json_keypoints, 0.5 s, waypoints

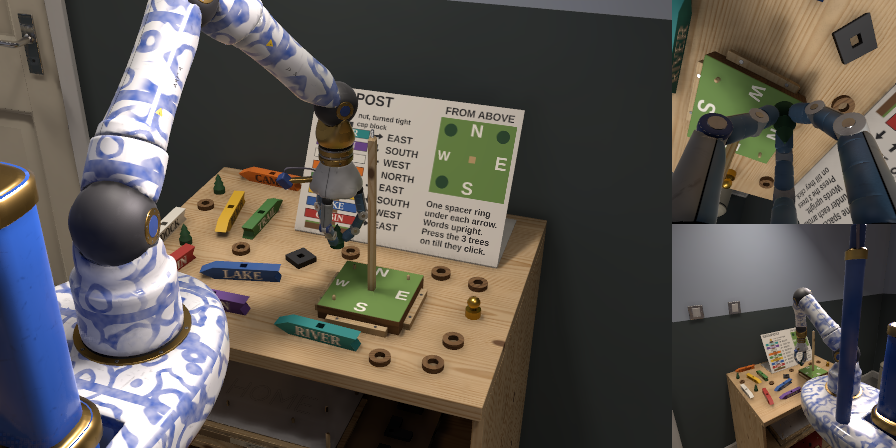R 509 -124 869, -1 1 -100, 100 -3 -1, 14, tips 0 -14 146, 14 6 146, -14 8 146. Base. Camera -708 -616 1666, 80 32 -51, 37 -93 -2
{"arm": {"points": [509.9, -124.3, 988.9, 491.6, -123.2, 869.1, 525.6, -124.2, 868.7], "thumb": [0.0, -14.1, 145.7], "index": [13.9, 6.0, 145.8], "middle": [-13.6, 8.1, 146.2]}, "base": [0.0, 0.0, 0.000]}

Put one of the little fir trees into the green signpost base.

{"arm": {"points": [529.4, -151.2, 968.2, 518.7, -151.2, 848.2, 539.1, -151.3, 848.2], "thumb": [0.0, -3.3, 140.9], "index": [-2.2, 0.0, 136.8], "middle": [2.4, -1.9, 136.2]}, "base": [0.2, -0.3, 0.000]}
